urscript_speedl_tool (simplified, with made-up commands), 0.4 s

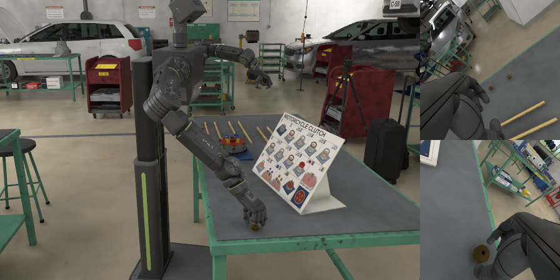R 144 634 1063, 0 100 0, 83 0 -55, 23, tips 12 15 104, 13 63 105, 5 36 63, -9 34 55, -18 33 50. L 291 365 2008, 0 100 0, -97 0 -25, 16, tips 14 -19 91, 14 -59 91, 5 -37 62, -8 -33 56, -18 -33 50. Base. Camera 1504, 0 31 95, 100 0 0

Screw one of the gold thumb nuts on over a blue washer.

right: speedl(in_tool([0.001, 0.000, 0.020, 0.00, 0.00, 0.00]), a=5)
right: rq_move(183)
right: set_thumb([0.000, 0.000, 0.000])
right: set_index([0.000, 0.000, 0.000])
right: set_middle([0.000, 0.000, 0.000])
right: set_ring([0.000, 0.000, 0.000])
right: set_little([0.000, 0.000, 0.000])
left: speedl(in_tool([0.000, 0.000, 0.000, 0.00, 0.00, 0.00]), a=5)
left: rq_move(204)
left: set_thumb([0.000, 0.000, 0.000])
left: set_index([0.000, 0.000, 0.000])
left: set_middle([0.000, 0.000, 0.000])
left: set_ring([0.000, 0.000, 0.000])
left: set_little([0.000, 0.000, 0.000])
set_base([0.000, 0.000, 0.000])
